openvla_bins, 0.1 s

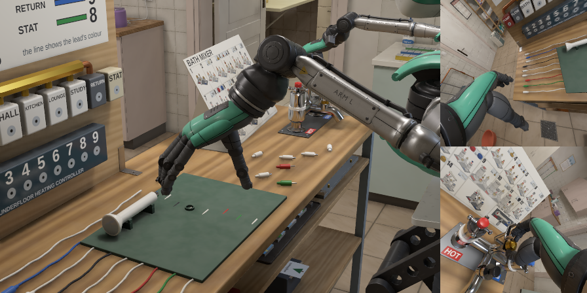R 286 -228 1914, 1 84 54, -88 -25 40, 25, tips 15 27 124, 24 66 125, 6 68 126, -9 41 58, -22 41 52. L -19 53 894, 0 93 37, 100 1 -1, 96, tips 15 12 123, 21 -106 124, 4 -106 125, -13 -107 122, -28 -104 102. Base. Camera 648, 0 -93 -36

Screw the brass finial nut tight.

128 127 128 126 100 117 73 128 128 128 128 128 128 128 128 128 128 128 129 129 128 129 128 128 128 128 128 128 255 128 128 128 128 128 128 128 128 128 128 128 128 128 128 128 128 128 128
